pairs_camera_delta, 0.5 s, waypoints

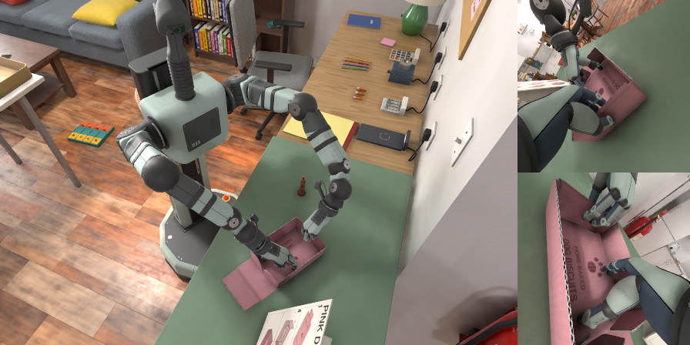R 64 292 1107, 3 66 75, 97 16 -17, 81, tips 13 -8 102, 20 89 104, 5 90 105, -8 34 55. L 171 208 1147, 1 65 76, 76 -50 42, 0, tips 12 -31 103, 20 -43 104, 2 -45 103, -8 -36 47. Base. Camera 1043, 0 -65 -76

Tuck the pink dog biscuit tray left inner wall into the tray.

R: position x=-1 y=+7 z=+9 rotation rx=+0.8 ry=-1.3 rz=+1.0 thumb thumb_x=-1 thumb_y=+2 thumb_z=+0 index index_x=+0 index_y=+0 index_z=+0 middle middle_x=+1 middle_y=+2 middle_z=+0 ring ring_x=+0 ring_y=+0 ring_z=+0 | L: position x=+3 y=+9 z=+11 rotation rx=+0.0 ry=-0.1 rz=+0.1 grip=-1 thumb thumb_x=+0 thumb_y=-12 thumb_z=-4 index index_x=-3 index_y=+5 index_z=-2 middle middle_x=+3 middle_y=+0 middle_z=+1 ring ring_x=+0 ring_y=+0 ring_z=+0
